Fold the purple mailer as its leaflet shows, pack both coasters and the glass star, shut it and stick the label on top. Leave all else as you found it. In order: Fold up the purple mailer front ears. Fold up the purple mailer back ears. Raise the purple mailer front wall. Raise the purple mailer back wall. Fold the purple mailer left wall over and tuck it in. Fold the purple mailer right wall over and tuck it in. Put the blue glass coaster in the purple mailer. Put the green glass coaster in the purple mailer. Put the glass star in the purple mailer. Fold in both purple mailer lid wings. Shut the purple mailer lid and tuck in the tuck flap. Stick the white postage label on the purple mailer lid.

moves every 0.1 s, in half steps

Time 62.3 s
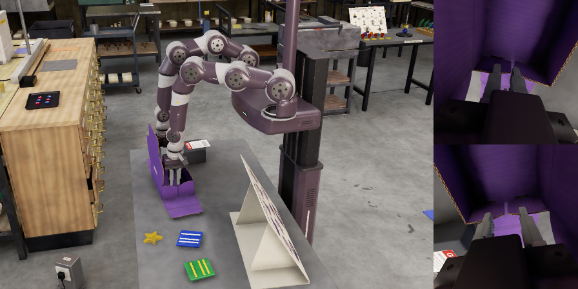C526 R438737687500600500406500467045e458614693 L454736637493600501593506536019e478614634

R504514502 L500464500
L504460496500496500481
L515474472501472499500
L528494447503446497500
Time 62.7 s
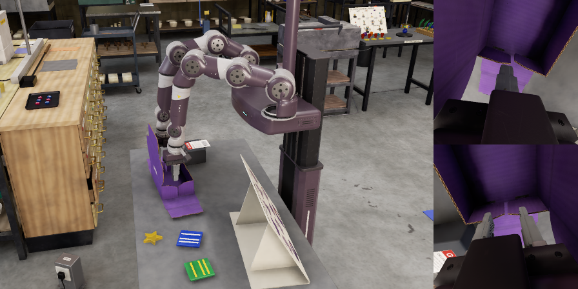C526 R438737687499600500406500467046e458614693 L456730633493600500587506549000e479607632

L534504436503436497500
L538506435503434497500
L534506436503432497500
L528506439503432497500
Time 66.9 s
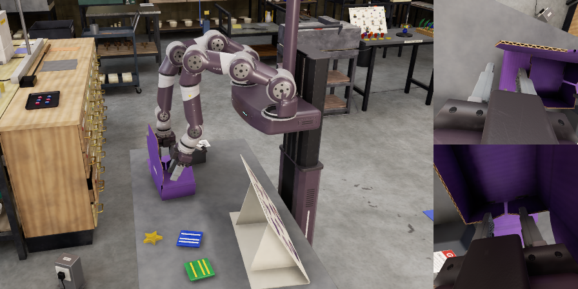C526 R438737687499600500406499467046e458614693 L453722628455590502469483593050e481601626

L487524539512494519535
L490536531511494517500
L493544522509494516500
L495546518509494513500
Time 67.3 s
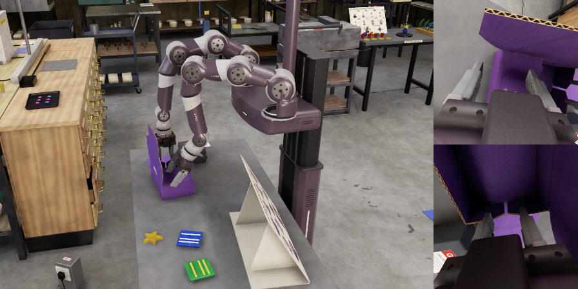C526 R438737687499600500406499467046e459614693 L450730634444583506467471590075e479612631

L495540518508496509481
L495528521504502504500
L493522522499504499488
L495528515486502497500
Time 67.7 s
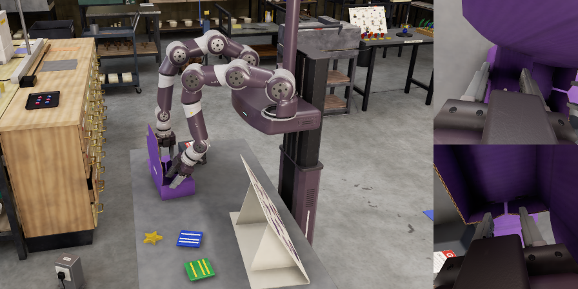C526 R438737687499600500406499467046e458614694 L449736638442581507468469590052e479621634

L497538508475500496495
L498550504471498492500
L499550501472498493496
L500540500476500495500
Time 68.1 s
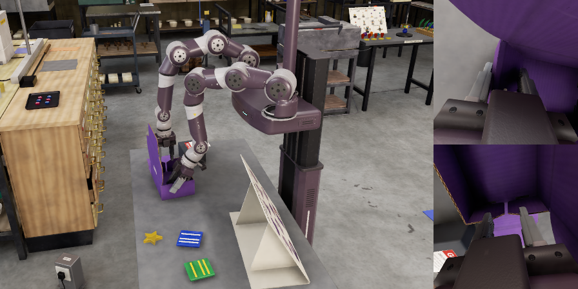C526 R439737687500600500406500467046e458614693 L449745638445583488466491594045e481627644

L500532500480500494493
L500520497487500495500
L499512499492502497488
L502510493490500495500
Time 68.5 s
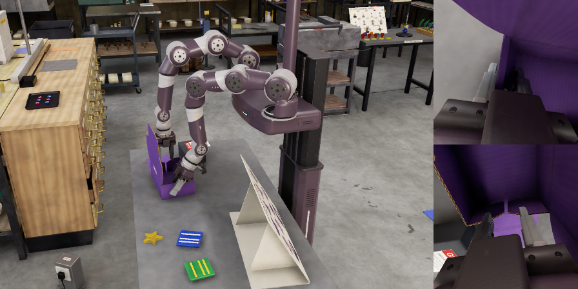C526 R438737687500600500406500467046e458614693 L450748637447583480466501594032e482632648

L502508487487500495490
L504508483487500495490
L506508480487498495490
L506508480490498495500
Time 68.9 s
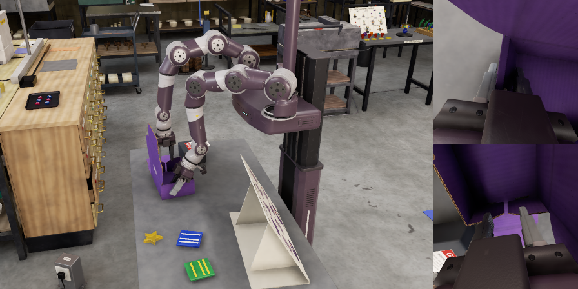C526 R438737687500600500406499467046e458614693 L450748637447582479467503594030e482632648

L506506480493498495500
L506506480494496497490
L506506483497496497490
L506506486494498497490
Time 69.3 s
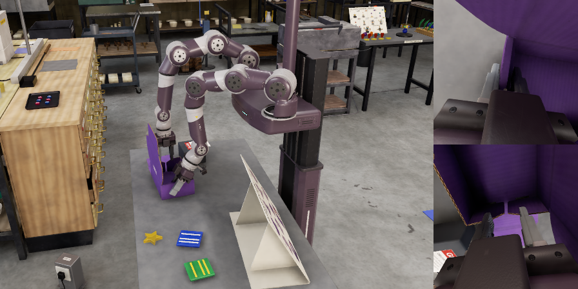C526 R438737687500600500406500467046e458614694 L450748636447583481467501594022e482632647

L505506487493498495490
L505506487493498495490
L505506487494498497490
L505506490493498495490
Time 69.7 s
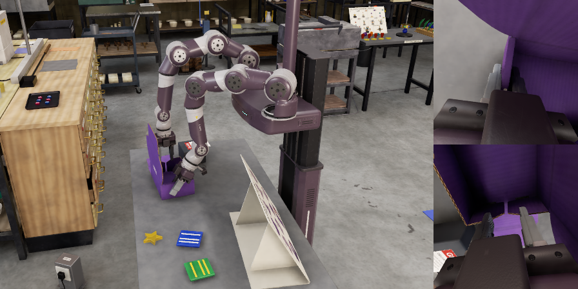C526 R438737687500600500406500467046e458614693 L450748636447583481467501594017e482632646

L505506490492498497491
L503506492492498497492
L503506492494498497492
hold
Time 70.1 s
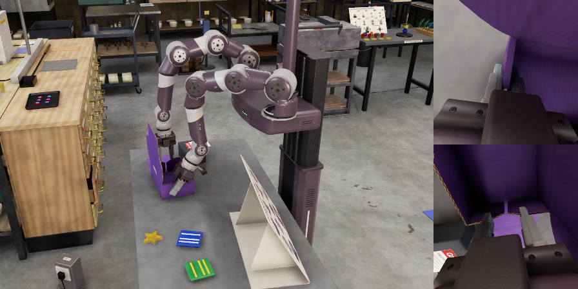C526 R438737687499600500406500467046e458614693 L450748635447583480466501594015e482632647

hold
L503506494494500497500
L503506494496500498513
L501508499500500500500
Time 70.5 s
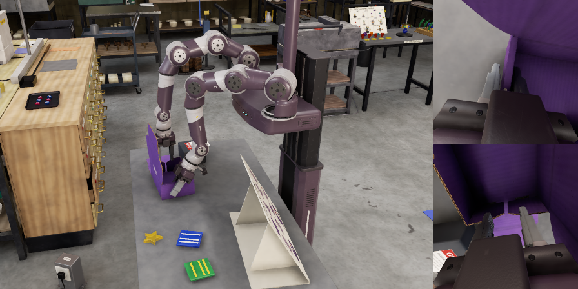C526 R438737687500600500406500467046e458614693 L451749635448583480466502594028e482632647

L497508506503500500500
L494502505496500498500
L496502501486498497488
L499500496487498498500
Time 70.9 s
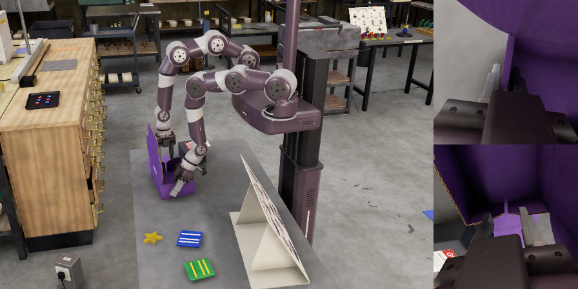C526 R438737687499600500406500467046e458614693 L450749635449583476466506594019e482632648

L502502493493500498480
L500500494497500500500
L500500497499500501500
L500498497501500501500
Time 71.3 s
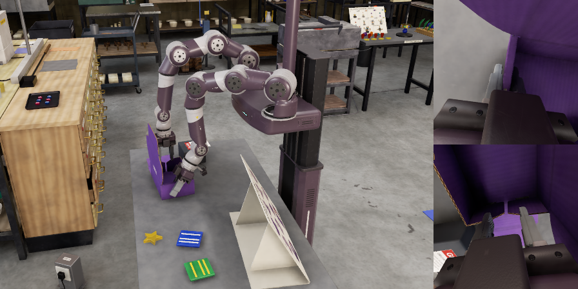C526 R438737687500600500406500467046e458614693 L450749635449583478467505594014e482632648

L500498497501500501500
hold
L502498496497498500500
hold
hold
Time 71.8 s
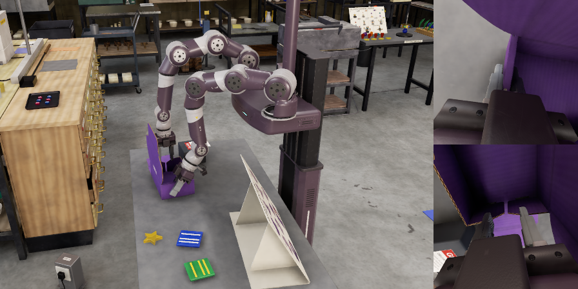C526 R438737687500600500406500467046e458614693 L450749635448583479467503594013e482632647

L500504494496498504504
L500506494495498507507
L500508494494498511500
L500510494492500512500
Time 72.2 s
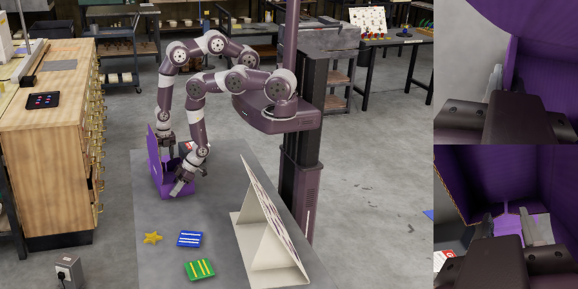C526 R438737687500600500406500467046e458614693 L450749635445581478466502594015e482633647

L500512494492500512500
L502512496494500514500
hold
L504514496493500510500
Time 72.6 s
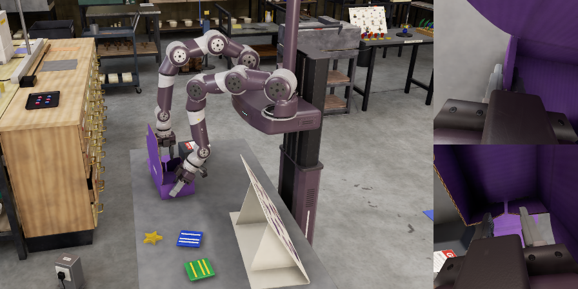C526 R438737687500600500406500467046e458614693 L450749635443579478466502594014e483635648

hold
hold
R504502502 L503514494
R504488502 L500514494
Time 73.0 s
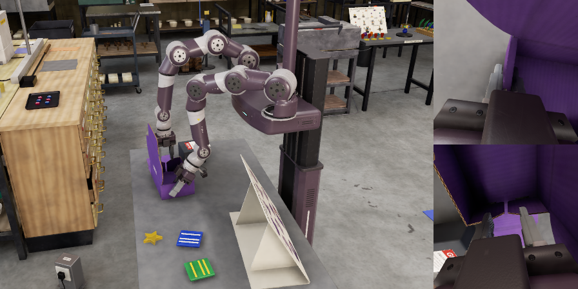C526 R439736687500600500406500467047e458613693 L450749635442579477466503594014e483635648

R504470502
R498460504500504500460
R490474525500528500460
R481494550500554500461
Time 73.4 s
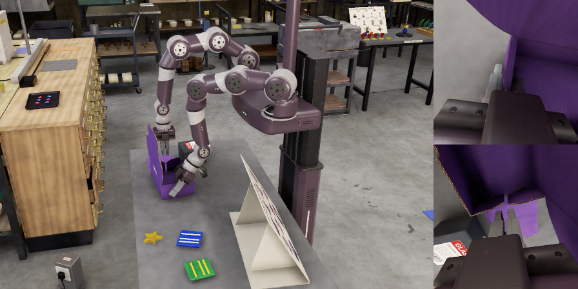C526 R438731691500600500402500481000e459608696 L450749635442578477466503594014e483635648

R478502564500566500500
R476504566500568500500
R475504561500568500500
R475508558500568500500
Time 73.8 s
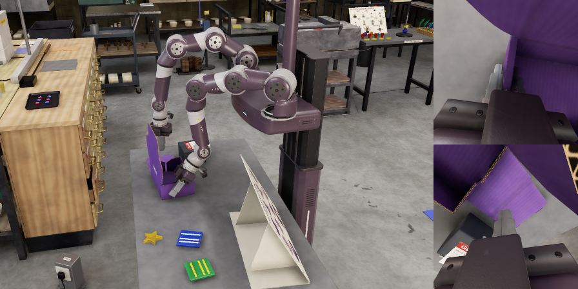C526 R432732706500600499405500532000e457609707 L450749635442578477466503594014e483635648

R474512557501568499500
R467516555503566500500
R461520552501566501500
R461524549500568500500
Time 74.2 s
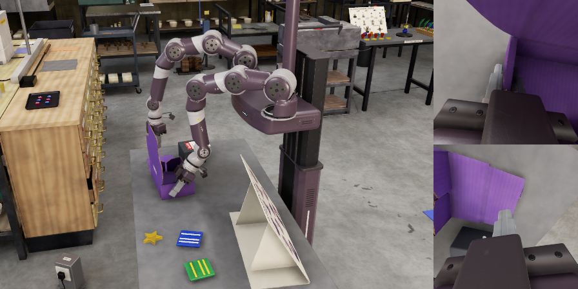C526 R425735716500600499428500570000e455615716 L450749635442578477466503594014e483635648

R466524542500568500500
R470528536501562501500
R478548523501540501500
R485566514501518501500
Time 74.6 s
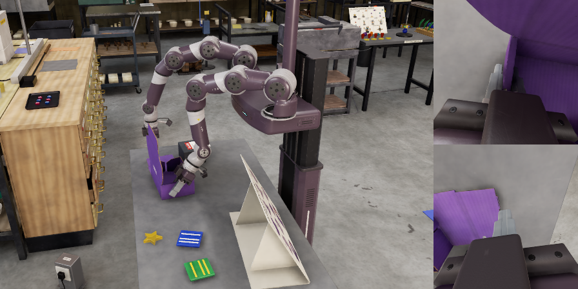C526 R418745725501600499466501594000e454626722 L450749635442578477466503594014e483635648

R496548504
hold
R500500497
hold
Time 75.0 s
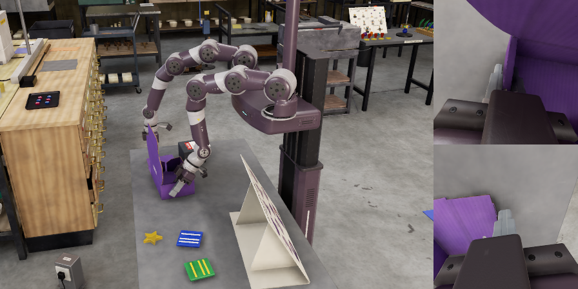C526 R418749725500600500466500594000e454633722 L450749635442578477466503594014e483635648

hold
hold
Re489494500 Le508528506
hold
hold
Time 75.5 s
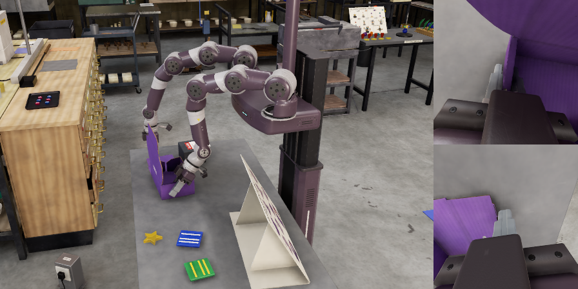C526 R418750725500600500466500594000e452632722 L450749635442578477466503594014e483635648

R494506497
R490520495500498500500
R495520494
R502508490
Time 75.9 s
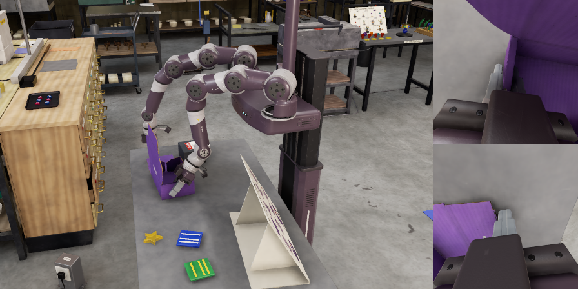C526 R416753725500600500465501594000e453637722 L450749635442578477466503594014e483635648

R503490489
R503478492
R503460492e487454495 Le508528506
R506442483
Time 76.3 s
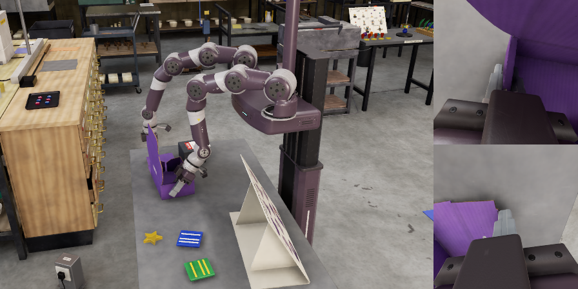C526 R417748723500600500465500594000e451631720 L450749635442578477466503594014e483635648

R510434475501500510500
R511434468502498523500
R514438462500498530500
R517442457499500531500
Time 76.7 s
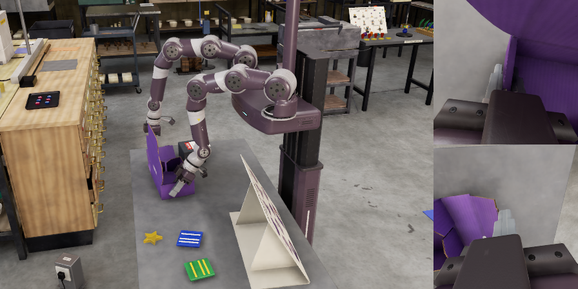C526 R419734717484599501465494594000e452613716 L450749635442579477466502594014e483635648

R521448448496500531500
R522458439494500532500
R527466432490500528500
R530472426488500522500
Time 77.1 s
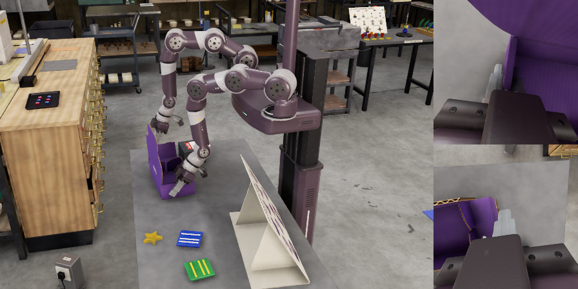C526 R424724705461592497468489594000e456603708 L450749635442579477466503594014e483635648

R527480435485500514525
R517490454481496503500
R511498468479494498500
R510502475478494496500
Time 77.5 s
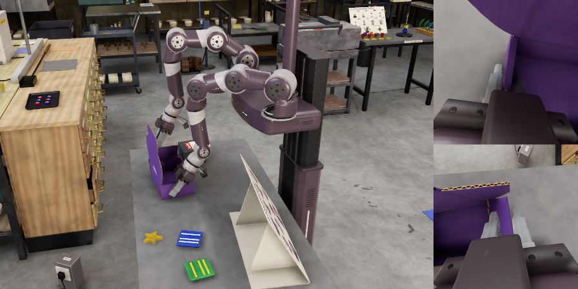C526 R428721694456588485467499594025e457602704 L450749635442579477466502594014e483635648

R510508472475496496525
R513518467471498495500
R513530467469500493526
R511542474471500492500
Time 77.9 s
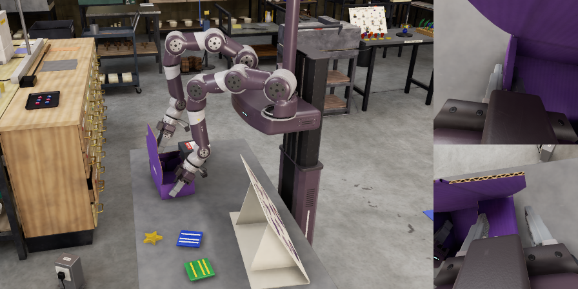C526 R430725688459585467466519592075e455608708 L450749635442579477466502594014e483635648

R511544479476500492500
R509542481482500495500
R509534481490500498480
R511524479500500503500
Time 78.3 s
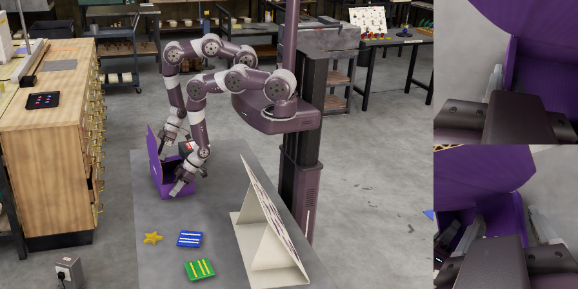C526 R432734684462581455467534588062e453619711 L450749635442579477466502594014e483635648

R508524482510500507490
R505534487521500511500e519528455 Le510528507
R502542496525502512496
R500544500526502514500
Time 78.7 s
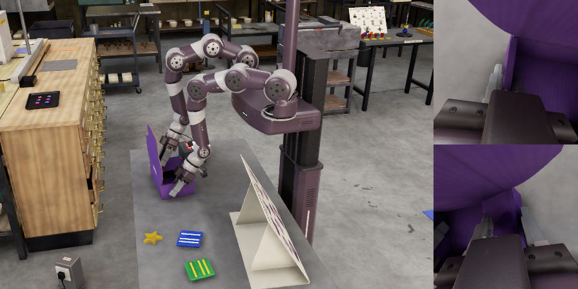C526 R433740682455582465466520592048e456624702 L450749635443579477466502594014e483635648

R499544501526502514494 L500514494
R498536504528504512496
R500526503522504509497
R500512503514500506500
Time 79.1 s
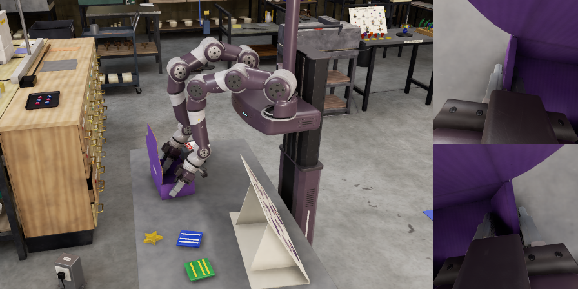C526 R432747682447583481467500594042e459631693 L450749635443579477466503594014e483635648

R500508506507498502490
R497510511507496502490
R497510511508496503490
R495508515507498502490
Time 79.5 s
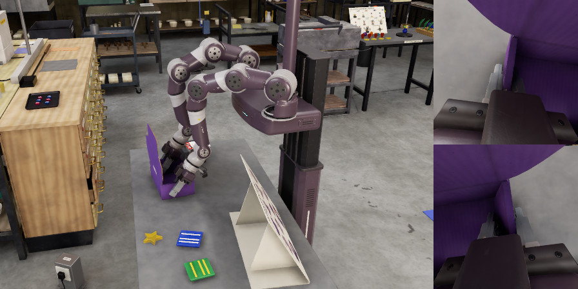C526 R432748683446582483464496593032e459632693 L450749635443579477466503594014e483635648

R494508517507500502490
R495508515507502502490
R497506514506504500490
R495506513506506500490
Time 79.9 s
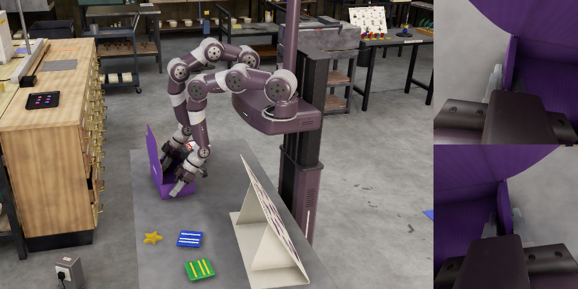C526 R432748684446582482464497593024e458632695 L450749635443579477466503594014e483635648

R495506510506506500490
R497506508507504502490
R497506508507502502490
R497506506507502502491
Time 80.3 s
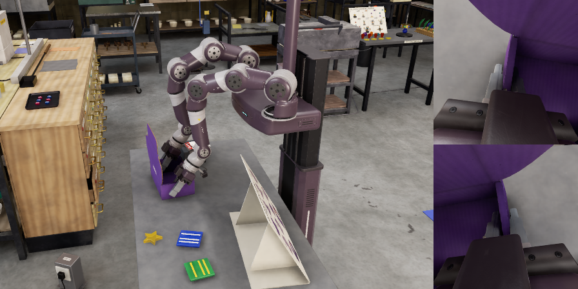C526 R431748685446583482465497594016e458632695 L450749635443579477466502594014e483635648

R498506504507502502492
R498506504506502500492
R498506504506502500492
R498506504507500502493
